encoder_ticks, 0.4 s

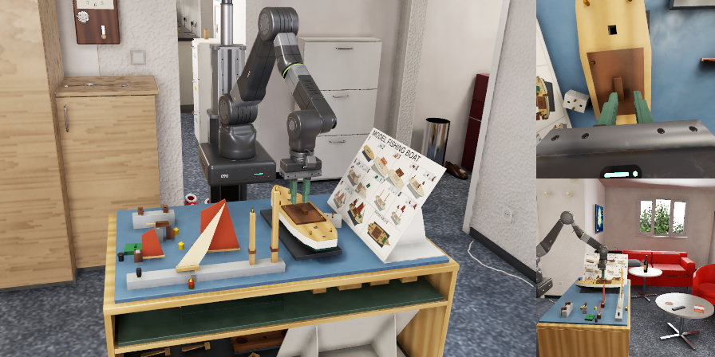R joints -14 48 76 0 56 10, 617 71 137, 0 0 -100, 7 -100 0, 24. Torso joints 480. Base. Camera 1912 -375 713, -90 24 -35, 25 97 3
1891,2595,2914,2051,2683,2159,24,480,0,0,2048

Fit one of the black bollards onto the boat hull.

1990,2539,3000,2051,2655,2067,36,480,0,0,2048
